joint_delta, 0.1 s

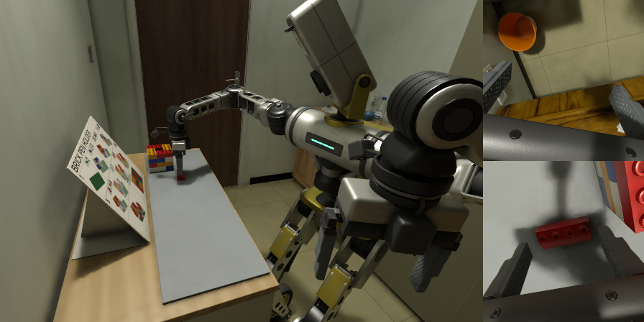R joints 65 97 -72 109 -90 83 33, 321 -479 854, 0 0 -100, -36 -93 0, 75. L joints 129 59 -103 99 -66 107 -90, 400 300 1075, 0 0 -100, -75 66 0, 110. Torso joints 334. Base. Camera 677 380 1331, -55 -71 -43, -81 59 6

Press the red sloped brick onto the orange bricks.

R500501500499501500498500
